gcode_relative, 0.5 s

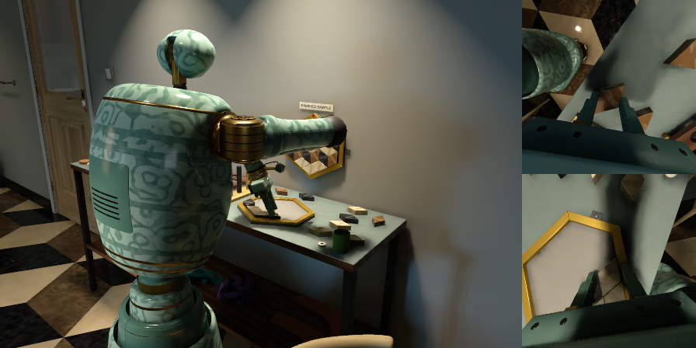R 395 -103 803, 20 -32 -93, -86 -51 0, 45. L 359 263 786, 0 0 -100, 91 42 0, 37. Base. Camera -585 -864 1305, 74 61 -29, 64 -77 0

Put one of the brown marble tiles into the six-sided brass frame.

T1 G91 G1 X2.2 Y-20.1 Z10.2 A2.3 B1.5 C3.0 S56.1
T2 G91 G1 X1.5 Y-1.3 Z41.2 A0.0 B0.1 C5.6 S29.3
